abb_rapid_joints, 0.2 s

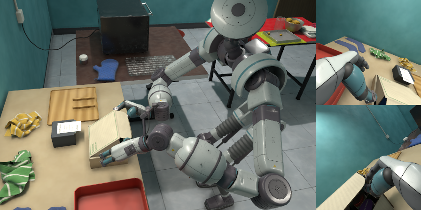R joints 72 26 -71 118 -37 -94 149, 734 19 105, 88 38 -28, 44 -88 19, 4, tips 22 43 153, 30 68 155, 6 68 153. L joints 62 63 -24 117 55 -59 86, 763 302 171, 28 -66 -69, -87 -48 11, 87, tips 21 -5 153, 30 -111 155, 6 -112 154. Torso joints 363. Base. Camera 803 1108 1047, -21 -76 -62, -97 22 5
T_ROB_R: MoveAbsJ [72.0,26.3,-71.5,118.3,-37.0,-93.9,148.9], vmax, fine, tool0;
T_ROB_R: g_MoveTo 4.2;
T_ROB_R: Set_thumb [22.2,43.3,153.5];
T_ROB_R: Set_index [30.1,67.9,155.4];
T_ROB_R: Set_middle [5.7,67.8,153.0];
T_ROB_L: MoveAbsJ [62.2,62.6,-24.4,116.6,54.9,-58.5,85.9], vmax, fine, tool0;
T_ROB_L: g_MoveTo 86.6;
T_ROB_L: Set_thumb [20.9,-4.5,153.4];
T_ROB_L: Set_index [30.0,-111.4,154.8];
T_ROB_L: Set_middle [5.7,-111.7,154.4];
Set_torso [363.0];
Set_base [0.0,0.0,0.0];

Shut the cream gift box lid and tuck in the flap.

T_ROB_R: MoveAbsJ [72.1,26.5,-71.4,118.4,-36.8,-93.6,148.8], vmax, fine, tool0;
T_ROB_R: g_MoveTo 0.0;
T_ROB_R: Set_thumb [22.6,51.0,151.4];
T_ROB_R: Set_index [29.6,59.6,152.5];
T_ROB_R: Set_middle [5.8,67.0,153.0];
T_ROB_L: MoveAbsJ [72.5,57.3,-29.9,108.8,63.7,-66.4,75.1], vmax, fine, tool0;
T_ROB_L: g_MoveTo 86.7;
T_ROB_L: Set_thumb [21.0,-4.4,153.4];
T_ROB_L: Set_index [29.9,-111.6,154.8];
T_ROB_L: Set_middle [5.8,-111.5,154.3];
Set_base [0.1,0.0,0.0];
